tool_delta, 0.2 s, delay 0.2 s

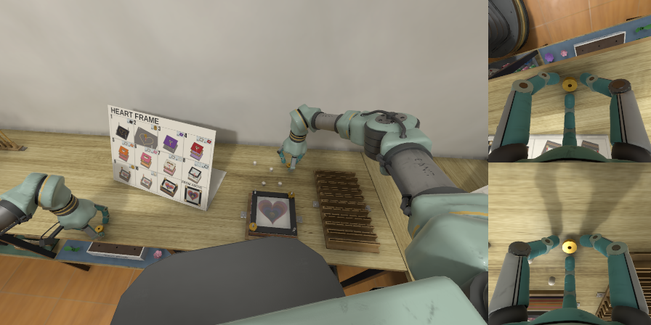R 197 648 540, 0 100 -1, 82 0 -58, 38, tips 0 -27 146, 24 13 147, -23 14 147. L -491 651 258, 0 100 -1, -99 0 -17, 38, tips 0 27 146, 23 -13 147, -23 -13 147. Base. Camera 668, 0 77 64, 100 0 0

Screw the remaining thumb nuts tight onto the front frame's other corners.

R500500503500500500498t500502500i498499500m502498500 L500500503500500500498t500497500i498502500m502502500 B500500500
